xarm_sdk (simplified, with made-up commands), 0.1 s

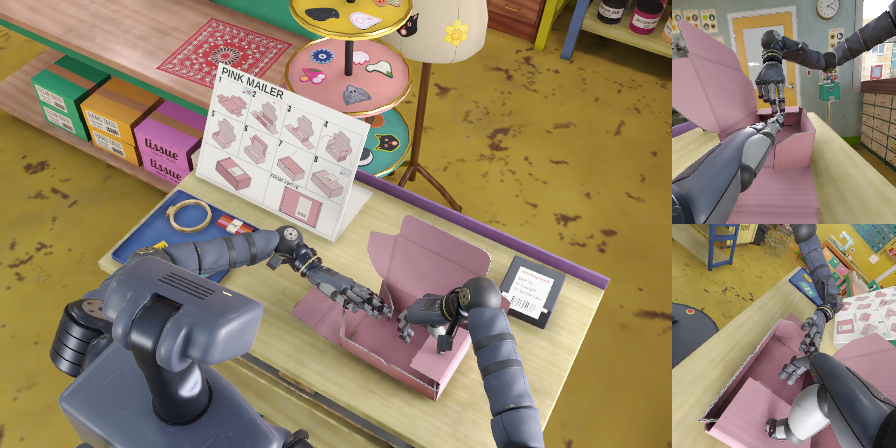R 521 -148 942, 1 -12 -99, -4 99 -12, 56, tips 14 11 125, 24 82 126, 6 83 125, -10 40 66, -22 39 60. L 496 33 873, -46 -54 -71, -34 84 -42, 28, tips 55 -104 74, 27 -141 100, 4 -153 102, -17 -144 98, -40 -123 85. Base. Camera -199 -405 2190, 54 35 -76, 56 -83 1
right.set_servo_cartesian([521.2, -147.8, 942.1, -172.8, 0.2, -177.9])
right.set_gripper_position(499)
right.move_thumb(14.3, 11.0, 124.7)
right.move_index(23.9, 82.0, 125.5)
right.move_middle(6.1, 82.7, 125.0)
right.move_ring(-9.6, 40.2, 65.7)
right.move_little(-21.7, 38.7, 59.9)
left.set_servo_cartesian([495.8, 33.4, 873.5, -149.1, -34.4, -176.8])
left.set_gripper_position(249)
left.move_thumb(55.2, -104.1, 74.4)
left.move_index(26.8, -141.1, 100.0)
left.move_middle(4.1, -153.3, 102.2)
left.move_ring(-17.5, -144.0, 98.2)
left.move_little(-40.0, -123.2, 84.8)
base.move(0.0, 0.0, 0.0)

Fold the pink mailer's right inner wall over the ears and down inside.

right.set_servo_cartesian([521.6, -149.0, 936.2, -173.5, 0.0, -177.8])
right.set_gripper_position(477)
right.move_thumb(14.0, 13.9, 124.8)
right.move_index(23.8, 81.6, 125.5)
right.move_middle(6.1, 82.0, 125.3)
right.move_ring(-9.6, 40.2, 65.6)
right.move_little(-21.6, 38.7, 59.9)
left.set_servo_cartesian([494.0, 35.4, 892.6, -149.3, -30.0, -176.8])
left.move_thumb(54.8, -104.1, 74.4)
left.move_index(26.5, -143.9, 95.9)
left.move_middle(4.3, -152.8, 102.4)
left.move_ring(-17.9, -144.7, 97.3)
left.move_little(-39.4, -123.1, 84.9)
